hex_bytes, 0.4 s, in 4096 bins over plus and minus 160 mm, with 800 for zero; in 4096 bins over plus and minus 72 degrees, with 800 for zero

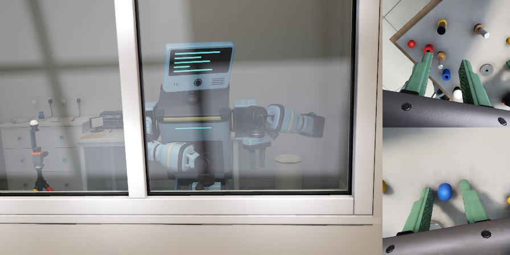R 37 617 1530, 0 100 1, -99 0 11, 37. L 249 452 1601, 1 100 -1, -84 0 -54, 37. Base. Camera 643, -1 17 98, 100 4 0

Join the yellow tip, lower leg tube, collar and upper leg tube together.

7499815D48008027C9CDB800800800800800800AAE800800800
